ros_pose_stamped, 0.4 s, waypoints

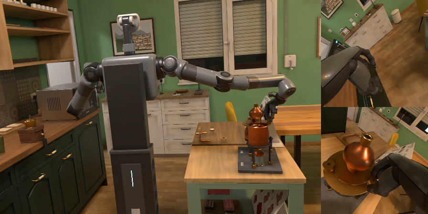R 179 -756 1007, -3 17 -99, 97 26 2, 27, tips 17 25 124, 26 69 125, 6 68 124, -13 41 63. L 521 352 1168, 0 0 -100, -100 9 0, 17, tips 17 -23 108, 26 -69 109, 6 -44 75, -13 -40 67. Base. Camera -1575 -388 1464, 97 14 -20, 13 -99 -8
right_pose: {position: {x: 0.1793, y: -0.7565, z: 1.0071}, orientation: {x: -0.607, y: -0.790, z: -0.058, w: 0.062}}
right_gripper: {position: 0.0274}
right_thumb: {thumb_x: 0.0173, thumb_y: 0.0245, thumb_z: 0.1239}
right_index: {index_x: 0.0255, index_y: 0.0690, index_z: 0.1251}
right_middle: {middle_x: 0.0056, middle_y: 0.0678, middle_z: 0.1241}
right_ring: {ring_x: -0.0132, ring_y: 0.0409, ring_z: 0.0626}
left_pose: {position: {x: 0.5207, y: 0.3515, z: 1.1677}, orientation: {x: 0.676, y: -0.737, z: -0.001, w: 0.000}}
left_gripper: {position: 0.0168}
left_thumb: {thumb_x: 0.0173, thumb_y: -0.0233, thumb_z: 0.1081}
left_index: {index_x: 0.0260, index_y: -0.0692, index_z: 0.1087}
left_middle: {middle_x: 0.0056, middle_y: -0.0440, middle_z: 0.0747}
left_ring: {ring_x: -0.0131, ring_y: -0.0404, ring_z: 0.0665}
base: {forward: 0.0000, left: 0.0000, turn_left: 0.000}

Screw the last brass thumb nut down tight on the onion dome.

right_pose: {position: {x: 0.1791, y: -0.7563, z: 1.0056}, orientation: {x: -0.548, y: -0.834, z: -0.040, w: 0.055}}
right_gripper: {position: 0.0280}
right_index: {index_x: 0.0254, index_y: 0.0691, index_z: 0.1251}
right_middle: {middle_x: 0.0056, middle_y: 0.0688, middle_z: 0.1251}
right_ring: {ring_x: -0.0133, ring_y: 0.0401, ring_z: 0.0657}
left_pose: {position: {x: 0.5211, y: 0.3516, z: 1.1675}, orientation: {x: 0.675, y: -0.738, z: -0.001, w: 0.000}}
left_thumb: {thumb_x: 0.0174, thumb_y: -0.0226, thumb_z: 0.1081}
left_index: {index_x: 0.0260, index_y: -0.0687, index_z: 0.1086}
left_middle: {middle_x: 0.0056, middle_y: -0.0440, middle_z: 0.0748}
left_ring: {ring_x: -0.0133, ring_y: -0.0402, ring_z: 0.0660}
